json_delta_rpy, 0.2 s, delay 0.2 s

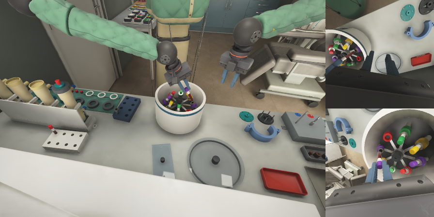R 581 -32 977, -2 48 -87, 10 -87 -48, 15. L 626 140 1035, 0 1 -100, 74 67 1, 33. Base. Camera 1141 -199 1429, -69 7 -72, 9 100 1

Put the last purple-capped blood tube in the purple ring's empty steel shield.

{"right": {"position": {"x": 0.4, "y": -1.5, "z": -5.8}, "rotation": {"roll": -0.3, "pitch": -0.3, "yaw": -0.5}, "grip": 0.00}}
